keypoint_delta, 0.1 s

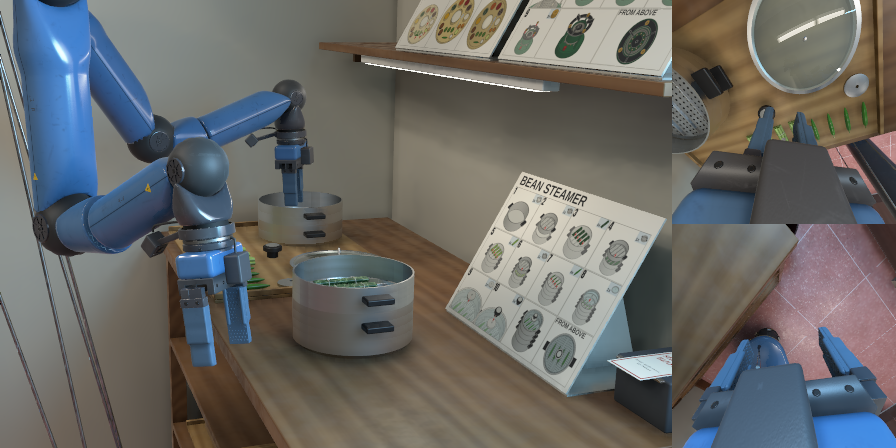R -138 408 1081, 13 98 -12, -32 -7 -95, 94. L -88 404 1980, 5 100 0, -25 1 -97, 31. Base. Camera 559, 0 23 97, 100 -1 0

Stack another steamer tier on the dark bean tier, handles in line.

R500500500 L489499551493501501500501499 B500500500
